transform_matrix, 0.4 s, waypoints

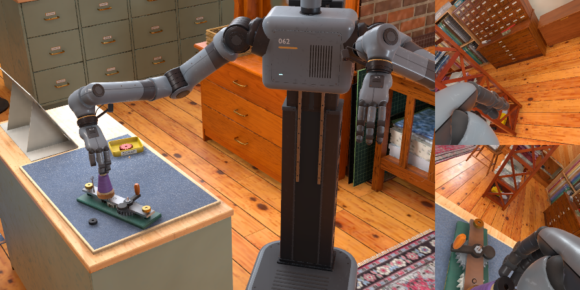R 438 -597 157, 0 -1 -100, 77 64 0, 22, tips 17 29 123, 25 68 124, 6 67 124, -13 40 66. L 557 214 431, 0 1 -100, -100 1 0, 96, tips 17 13 122, 29 -106 123, 6 -107 125, -18 -107 121. Base. Camera 1976 253 1094, -85 -26 -45, -27 96 -3
right matrix: -0.643 0.766 0.000 0.438 0.766 0.643 -0.007 -0.597 -0.005 -0.005 -1.000 0.157; gripper: 0.022; thumb: 0.017 0.029 0.123; index: 0.025 0.068 0.124; middle: 0.006 0.067 0.124; ring: -0.013 0.040 0.066
left matrix: -0.008 -1.000 -0.002 0.557 -1.000 0.008 0.009 0.214 -0.009 0.002 -1.000 0.431; gripper: 0.096; thumb: 0.017 0.013 0.122; index: 0.029 -0.106 0.123; middle: 0.006 -0.107 0.125; ring: -0.018 -0.107 0.121
base: 0.000 0.000 0.000

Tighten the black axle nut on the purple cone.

right matrix: -0.522 0.853 -0.003 0.438 0.853 0.522 -0.007 -0.597 -0.005 -0.006 -1.000 0.156; gripper: 0.005; thumb: 0.018 0.038 0.121; index: 0.025 0.061 0.123; middle: 0.006 0.063 0.123; ring: -0.013 0.040 0.060
left matrix: -0.008 -1.000 -0.002 0.557 -1.000 0.008 0.009 0.215 -0.009 0.002 -1.000 0.431
